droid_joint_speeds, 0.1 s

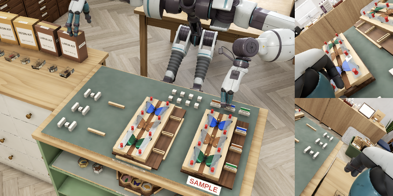R joints 36 86 35 130 86 -91 38, 540 -428 233, 0 0 -100, 100 0 0, 119, tips 21 -14 152, 30 130 154, 6 130 155. L joints 117 80 -72 131 62 -72 52, 649 339 74, 6 3 -100, -100 3 -6, 7, tips 24 -39 133, 26 -78 135, 8 -54 93. Torso joints 275. Base. Camera 1681 392 988, -69 -28 -67, -38 93 0

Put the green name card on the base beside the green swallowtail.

[-0.01, 0.01, -0.01, -0.01, 0.00, 0.01, 0.00, 0.00, 0.000, 0.000, 0.000, 0.000, 0.000, 0.000, 0.000, 0.000, 0.000, -0.17, 0.41, 0.03, -0.03, -0.02, 0.25, -0.03, 0.94, 0.000, 0.000, 0.000, 0.000, 0.000, 0.000, 0.000, 0.000, 0.000, 0.000, 0.000, 0.000, 0.00]
